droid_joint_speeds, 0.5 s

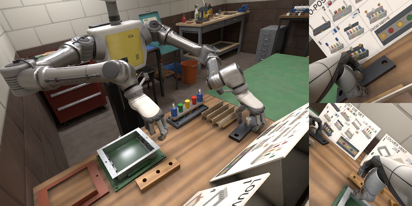R joints 74 64 -66 98 -116 65 -129, 674 -209 132, 0 0 -100, 100 9 0, 45, tips 14 20 134, 26 81 136, 7 81 135, -11 43 71. L joints 58 35 -57 79 36 -69 58, 807 174 17, 0 0 -100, -100 -5 0, 47, tips 13 -18 134, 25 -82 136, 6 -81 136, -11 -44 71. Torso joints 711. Base. Camera 1066 -433 534, -73 44 -53, 58 80 -13

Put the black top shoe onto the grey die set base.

[0.00, 0.00, 0.00, 0.00, 0.00, 0.00, 0.00, 0.57, 0.000, 0.000, 0.000, 0.000, 0.000, 0.000, 0.000, 0.000, 0.000, 0.000, 0.000, 0.000, 0.00, 0.00, 0.00, 0.00, 0.00, 0.00, 0.00, 0.75, 0.006, -0.075, -0.024, -0.004, 0.040, -0.010, 0.000, 0.037, -0.015, 0.000, 0.000, -0.006, 0.000, 0.000, 0.000, 0.000]
